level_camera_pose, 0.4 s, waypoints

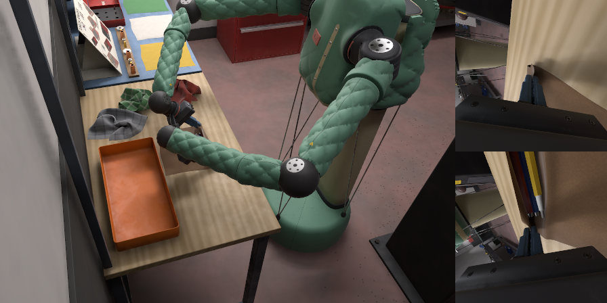R -70 1123 1239, 67 71 22, -68 70 -22, 2. L -14 1124 1047, 68 71 21, -67 71 -22, 2. Base. Camera 2011, 4 72 70, 100 -5 0
R482781560567571522432570478002 L497781512568571521433571478002 B500500500

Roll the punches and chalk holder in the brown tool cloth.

R480782559567571522432570478004 L494782511567571522433571478000
